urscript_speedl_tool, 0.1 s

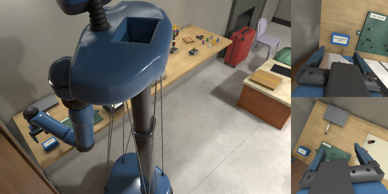R -563 914 1074, -49 86 10, 22 1 98, 94. L -647 1028 744, -8 99 9, 73 0 68, 94. Base. Camera 2049, -3 70 71, 100 4 0

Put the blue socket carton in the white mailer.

speedl(in_tool([0.000, 0.000, 0.000, 0.00, 0.00, 0.00]), a=5) # right
rq_move(1) # right
speedl(in_tool([-0.012, -0.007, 0.055, 0.00, 0.00, 0.00]), a=5) # left
rq_move(1) # left
set_base([0.000, 0.000, 0.00])
